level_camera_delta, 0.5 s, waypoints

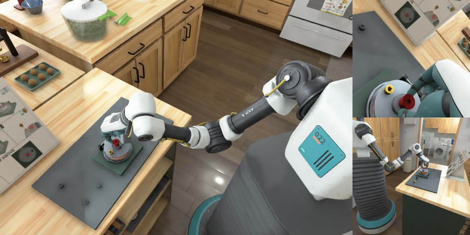R -173 699 453, 0 100 0, -98 0 20, 12, tips 16 28 124, 15 65 126, 7 45 70, -10 42 62, -22 40 56. Camera 798, 4 77 63, 100 -6 0

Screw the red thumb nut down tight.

R500500500500500500492t483506499i516494499m500500499r500500499l500500500
